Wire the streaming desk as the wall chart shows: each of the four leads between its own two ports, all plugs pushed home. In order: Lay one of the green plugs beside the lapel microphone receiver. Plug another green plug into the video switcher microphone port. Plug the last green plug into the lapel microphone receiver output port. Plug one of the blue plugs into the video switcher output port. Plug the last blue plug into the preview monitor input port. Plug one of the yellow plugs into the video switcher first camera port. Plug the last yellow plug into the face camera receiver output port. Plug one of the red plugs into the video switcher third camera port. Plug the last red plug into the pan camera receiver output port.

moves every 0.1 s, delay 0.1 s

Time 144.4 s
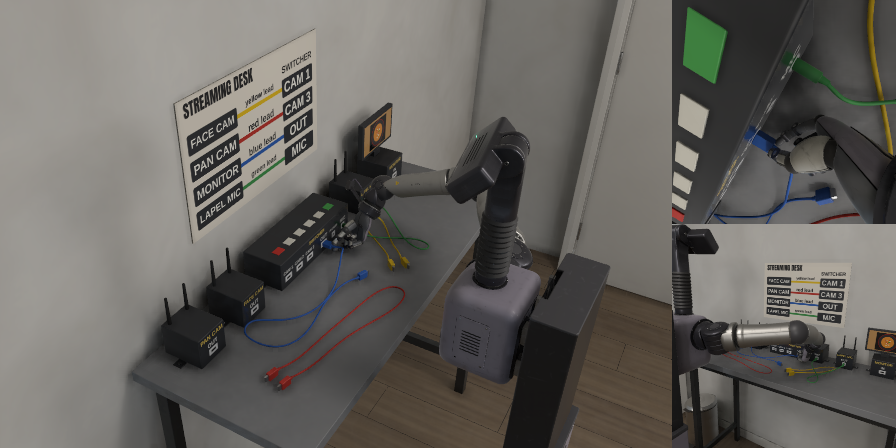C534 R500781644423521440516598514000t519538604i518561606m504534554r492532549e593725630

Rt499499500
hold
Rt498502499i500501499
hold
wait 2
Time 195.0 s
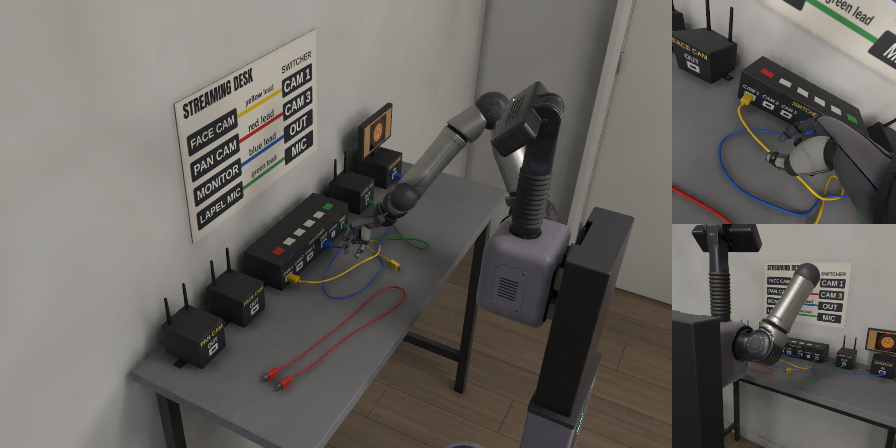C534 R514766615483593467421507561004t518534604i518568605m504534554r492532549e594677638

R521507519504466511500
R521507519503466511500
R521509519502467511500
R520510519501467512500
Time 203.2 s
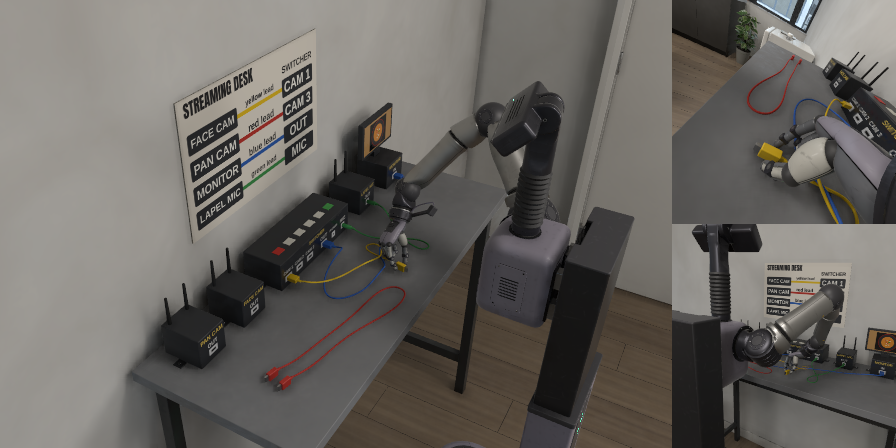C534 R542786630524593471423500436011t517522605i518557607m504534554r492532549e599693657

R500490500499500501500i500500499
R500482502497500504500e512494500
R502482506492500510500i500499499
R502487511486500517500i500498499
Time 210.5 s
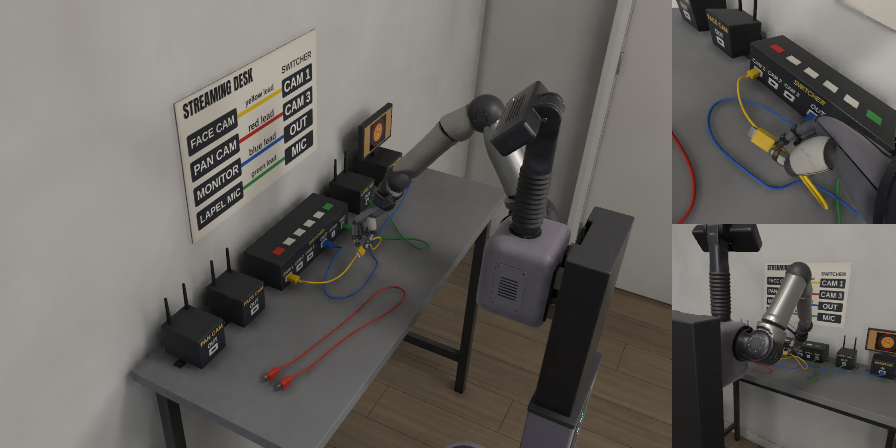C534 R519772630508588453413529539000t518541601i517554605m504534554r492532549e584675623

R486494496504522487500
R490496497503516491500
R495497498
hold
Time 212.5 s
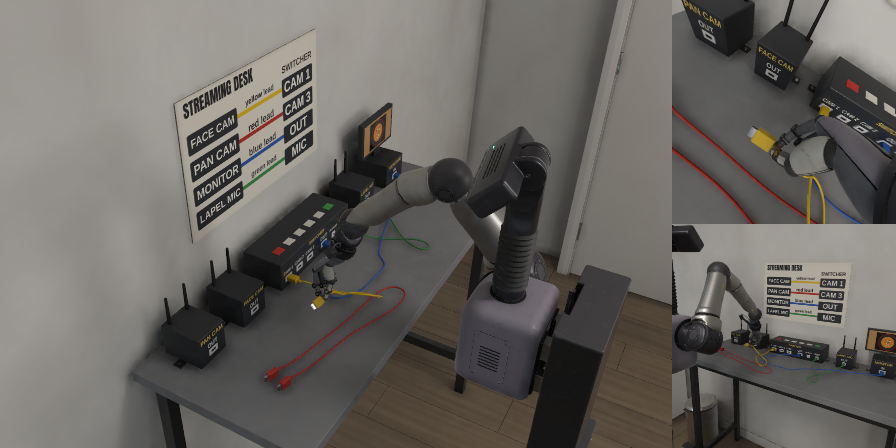C534 R494771574510589455427537557000t518541601i517554605m504534554r492532549e557676554

B498512500
hold
hold
hold
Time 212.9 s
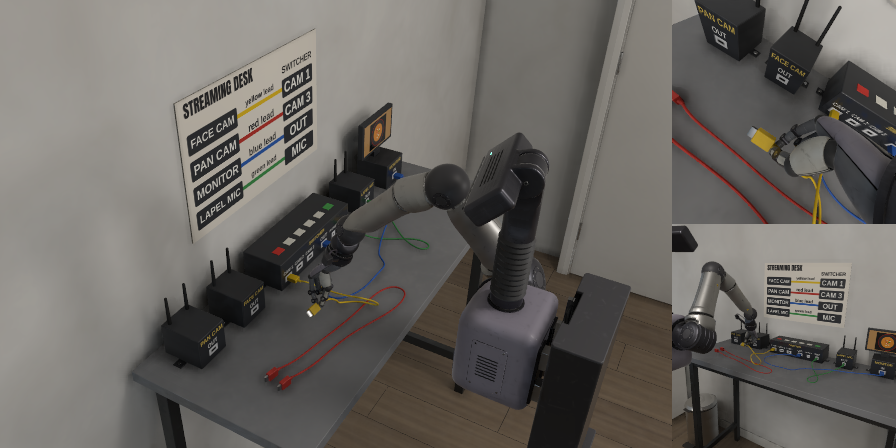C534 R493771571510588454427537557000t518541601i517554605m504534554r492532549e555676547

hold
hold
hold
hold
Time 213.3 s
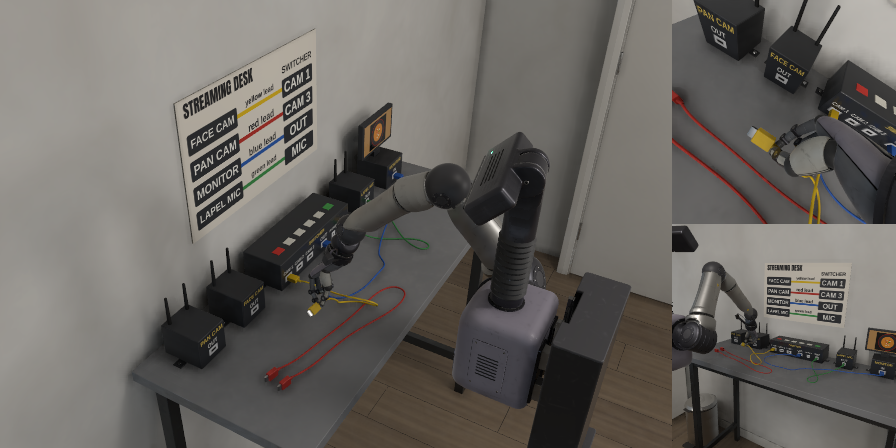C534 R493771571510588454427537557000t518541601i517554605m504534554r492532549e555676547

hold
Re503498508
Re507496518
Re511496526
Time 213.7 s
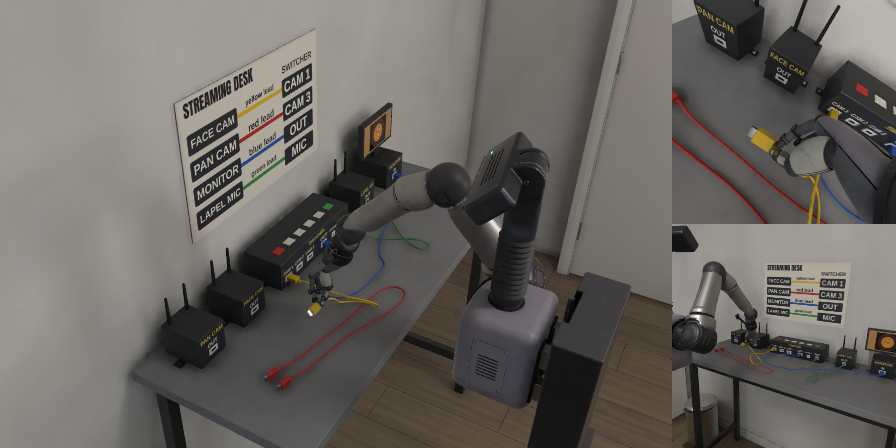C534 R493771571510588454427537557000t518541601i517554605m504534554r492532549e556675550

Re512497528
Re511498528
Re510499526
Re510501525
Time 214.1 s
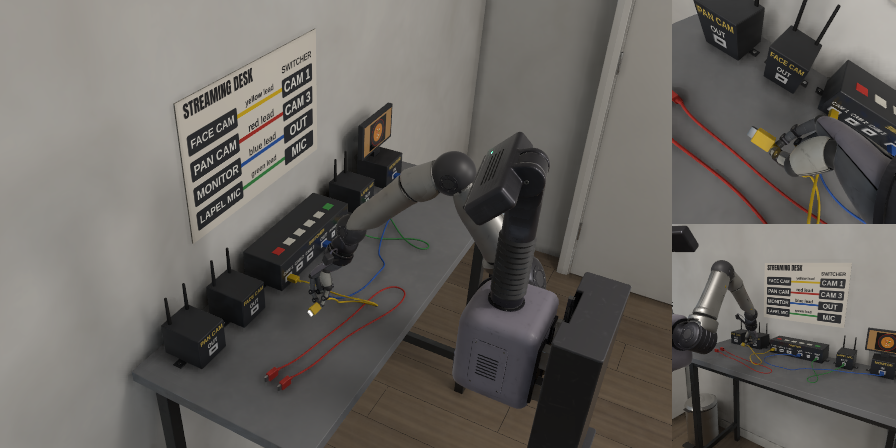C534 R493771571510588454427537557000t518541601i517554605m504534554r492532549e559675557

Re509502524
R497499499498506498500e503504516
R492499499496514495500
R489500499493520493500
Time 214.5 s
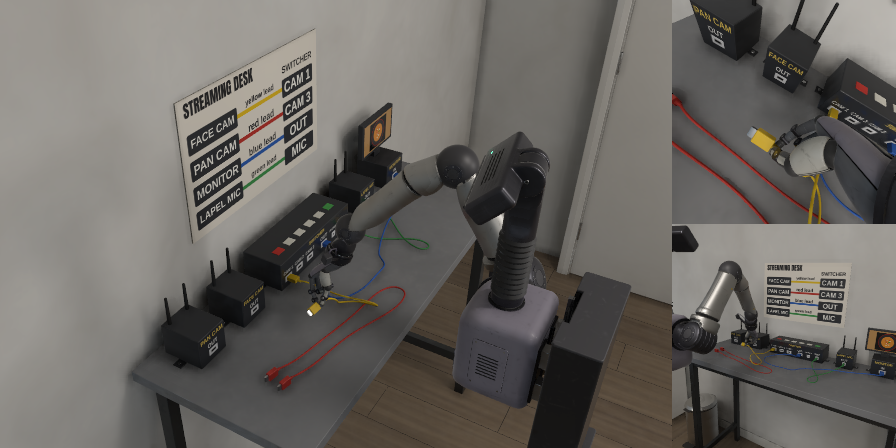C534 R492771571508587452431540561000t518541601i517554605m504534554r492532549e561676565

R487501499492523492500
R487501499492524493500
R487502499492525493500
R488503499491525494500
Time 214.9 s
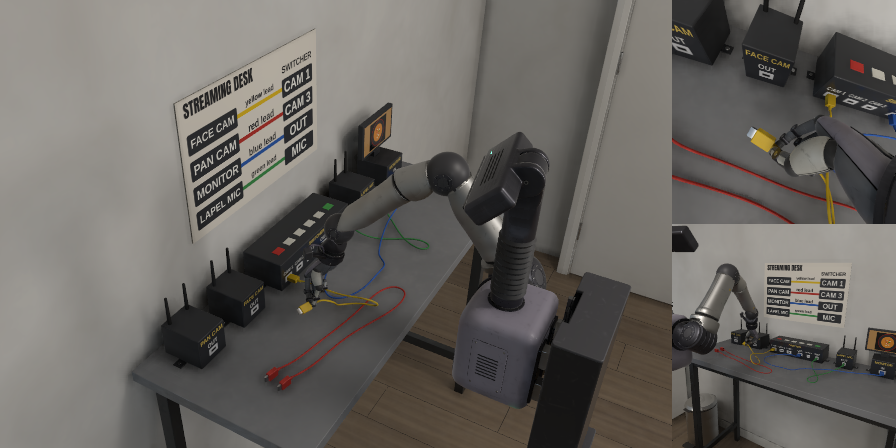C534 R487771571502582443452551571000t518541601i517554605m504534554r492532549e556677562

R488503498490524495500
R488504498490524496500
R488505498489524496500
R488506498489524497500
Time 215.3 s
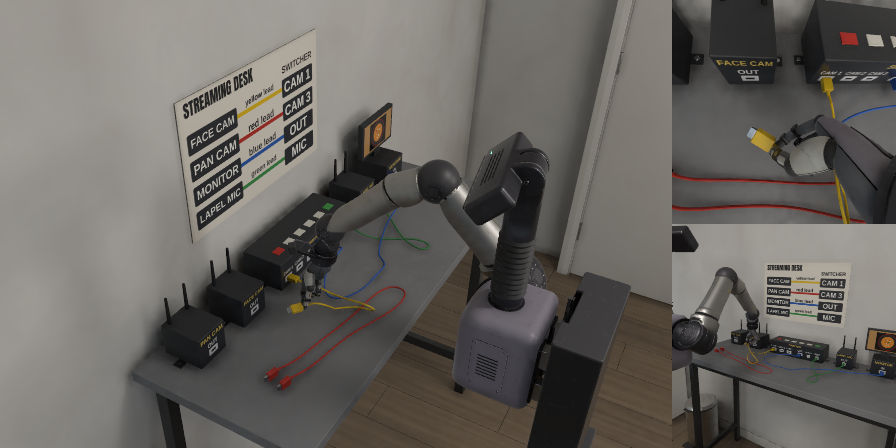C534 R483772570489575435478562575000t518541601i517555605m504534554r492532549e552680559

R488506499489524498500
R489507498489524499500
R489507498489524500500
R489508498489524501500
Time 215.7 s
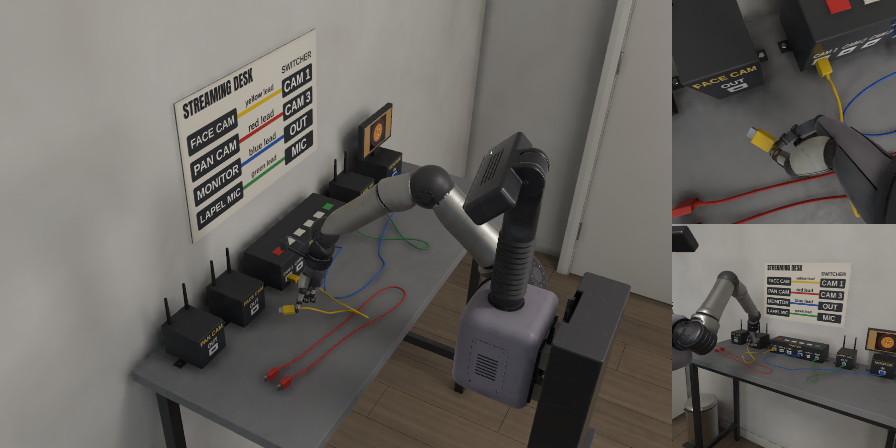C534 R478774569470566431501573569000t518541601i517555605m504534554r492532549e548684559

R489508498489524502500
R489509497489525503500
R489510497489525503500
R489511497489524504500
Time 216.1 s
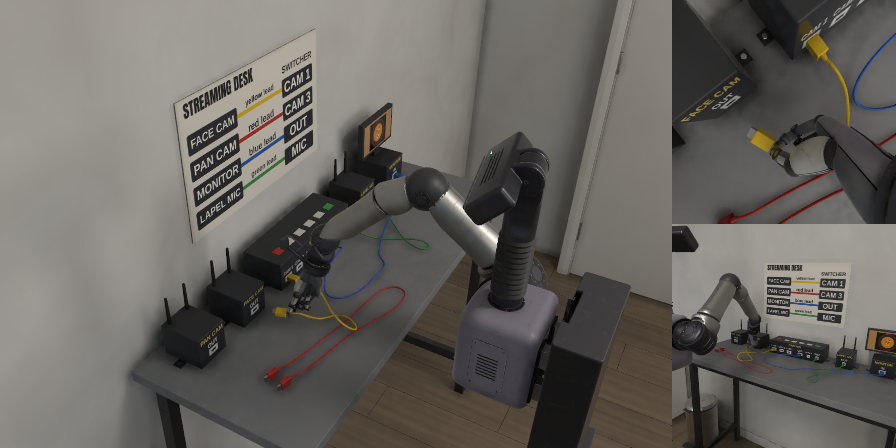C534 R473777569448556435518581555000t518541601i517555605m504534554r492532549e546686561

R490512497489524504500
R492509497492518504500
hold
R499501498499504501500
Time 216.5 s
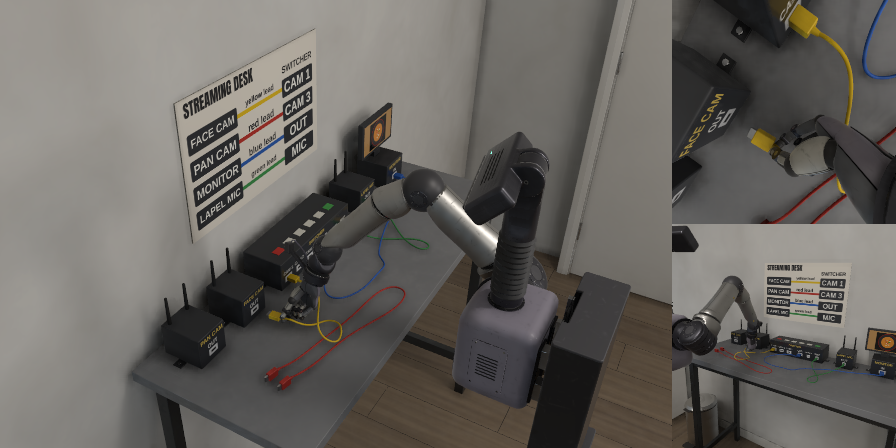C534 R469781569430545445526588539000t518541601i517555605m504534554r492532549e545689564

hold
hold
R492499502499502501500
R485499504498505501500
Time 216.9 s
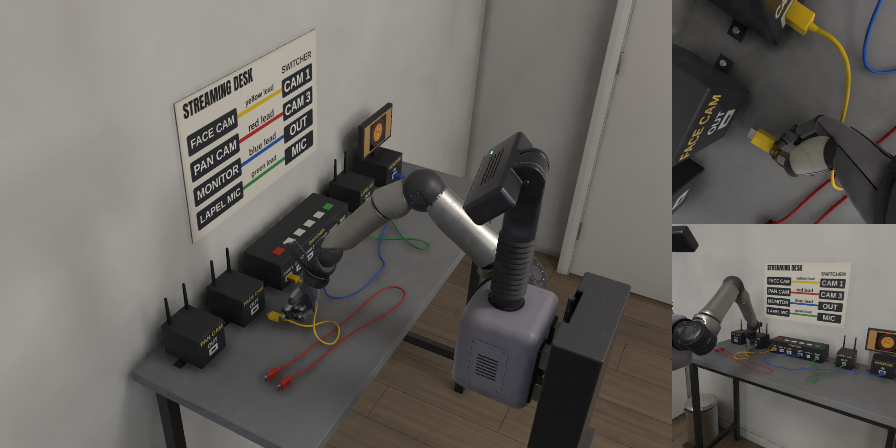C534 R468781569429545446527589538000t518541601i517555605m504534554r492532549e545689564

R482499505498505501500
R484499504
R490499502
hold
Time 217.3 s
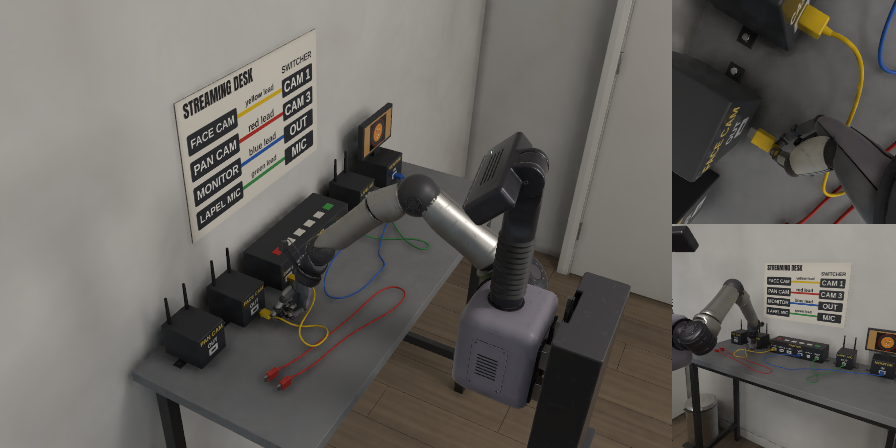C534 R462781570426543448527589535000t518541601i517555605m504534554r492532549e543692564

hold
hold
R499499501
R497499502
R495499503
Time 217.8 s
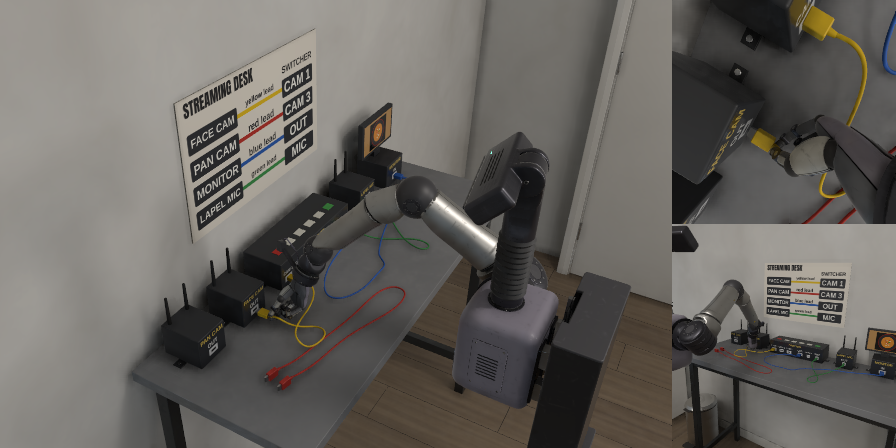C534 R462781571426543448527589535000t518541601i517555605m504534554r492532549e542692564

R495500503
R495499502
R495499502
R494499503
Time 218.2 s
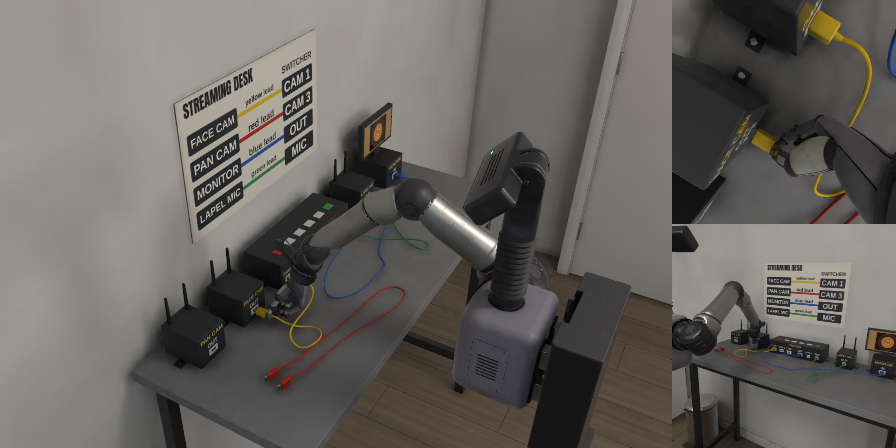C534 R460781572426543448528589535000t518541601i517555605m504534554r492532549e541694564

R493500504
R492499504
R491499505
R490499505t503501501i501497500
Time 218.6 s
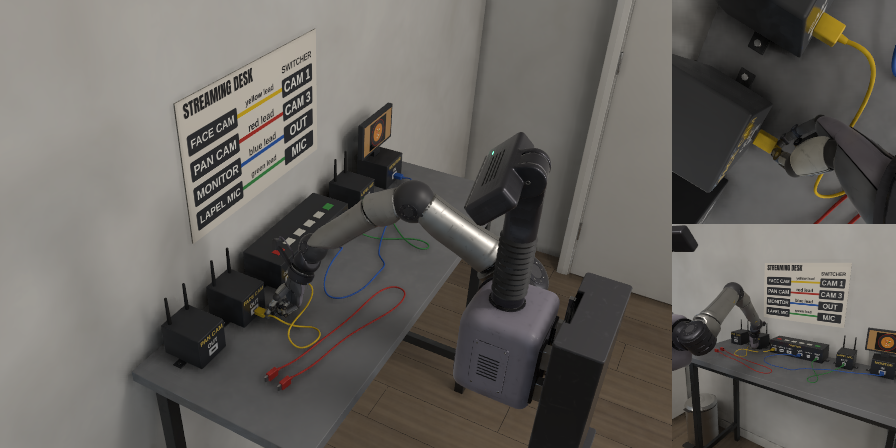C534 R459781573427543448528589535000t516541600i517555605m504534554r492532549e540695564

R490499506t506502501i502496500
Rt507505499i502494499
Rt506505499i501492498
R495499502t506505498i501490497
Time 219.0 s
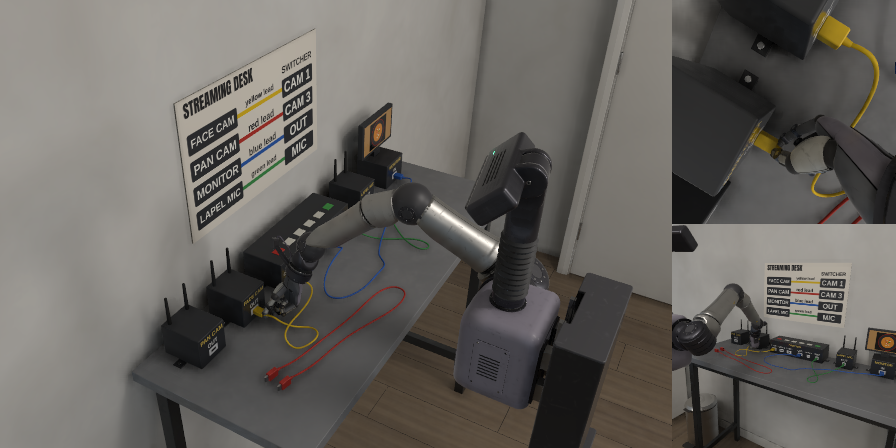C534 R458781573427543448528589535000t516542602i517557606m504534554r492532549e539697564

R497500501
R499500500
R501499499
hold
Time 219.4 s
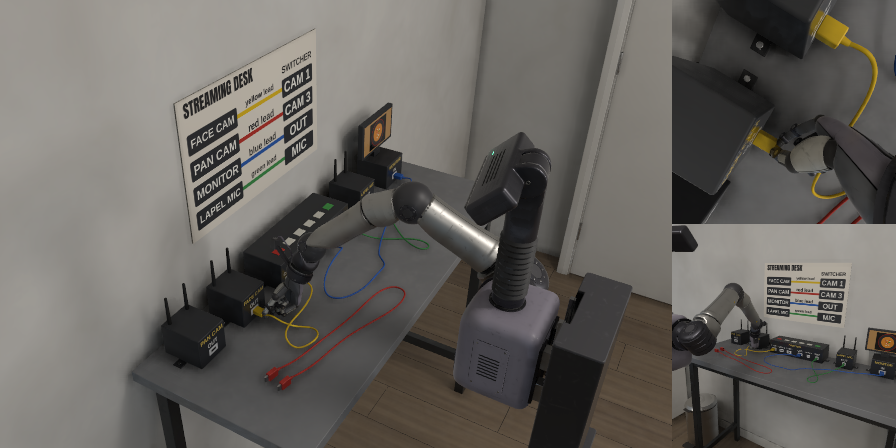C534 R458781573426543448528589535000t518541602i519556606m504534554r492532549e540696564

hold
hold
Rt498490502i500506500
Rt497485503
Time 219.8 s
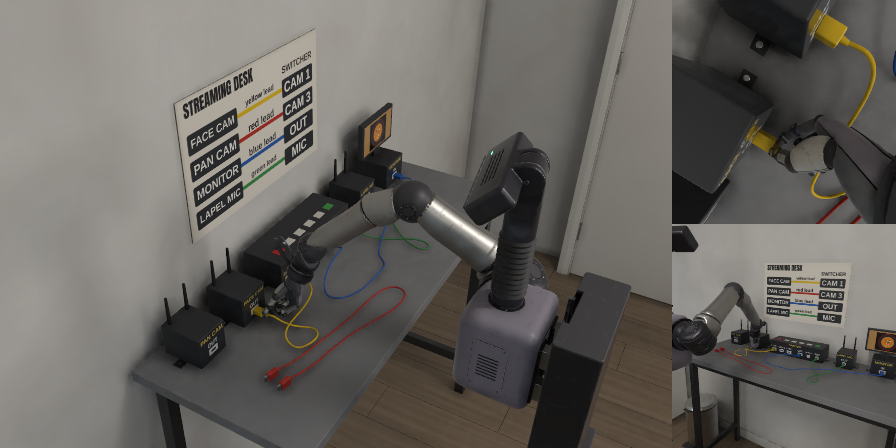C534 R458781573426543448527589535000t519541602i519556606m504534554r492532549e540695564

Rt496484503i499506500
R500500499t498492502i499507500
Rt501503500i500507500
Rt502507499i500505500
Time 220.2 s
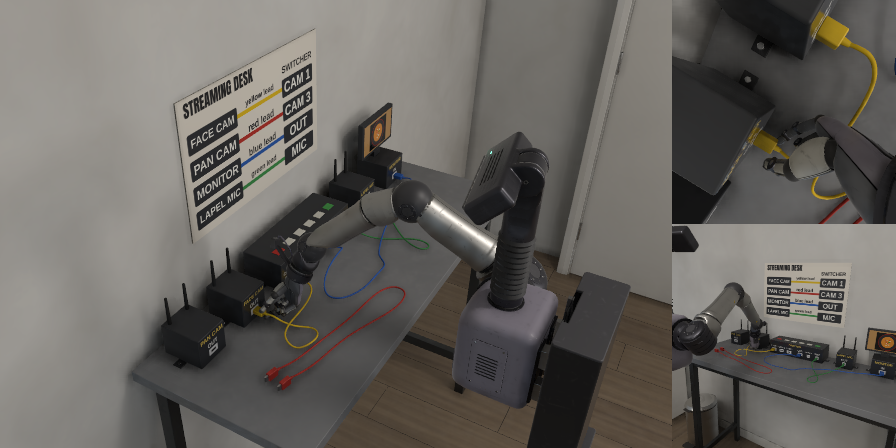C534 R458781573426543448527589535011t516526606i518564606m504534554r492532549e540695564

Rt502507499
hold
hold
Re503500507
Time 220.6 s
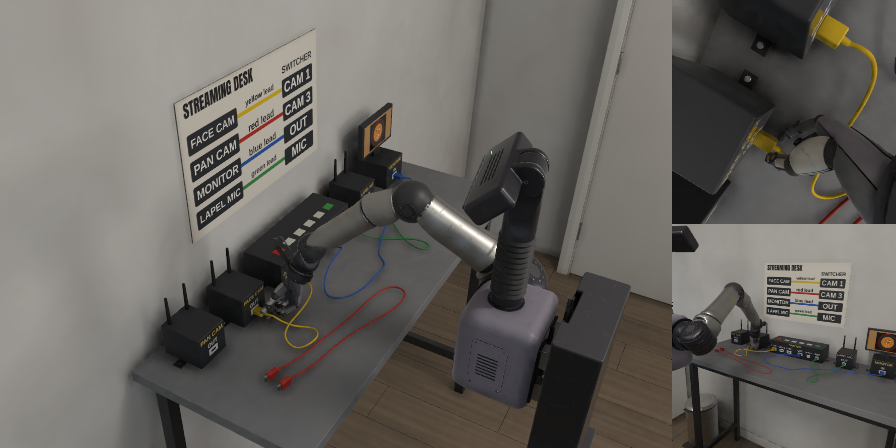C534 R458781573426543448527589535005t518533605i518568606m504534554r492532549e540695564

Re506500516
Re509501523
Re510503526
Re510505526
